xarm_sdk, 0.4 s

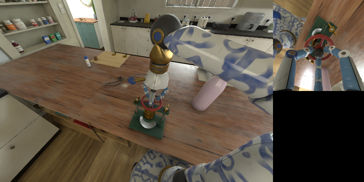R 286 201 240, -1 0 -100, 100 2 -1, 33, tips 0 -25 147, 21 12 147, -21 12 147. Base. Head 20 46. Camera 15 179 557, 66 24 -72, 34 -94 0
arm.set_servo_cartesian([285.9, 201.4, 240.3, -179.7, 0.1, 91.4])
arm.set_gripper_position(196)
arm.move_thumb(0.0, -24.5, 146.8)
arm.move_index(21.2, 12.3, 146.6)
arm.move_middle(-20.8, 11.9, 146.9)
base.move(0.0, 0.0, 0.0)
head.move(20.0, 45.8)

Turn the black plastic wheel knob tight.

arm.set_servo_cartesian([287.1, 201.4, 241.3, -180.0, -0.5, 146.1])
arm.move_index(21.4, 12.3, 146.6)
arm.move_middle(-20.7, 11.8, 146.9)
base.move(0.1, 0.0, 0.0)
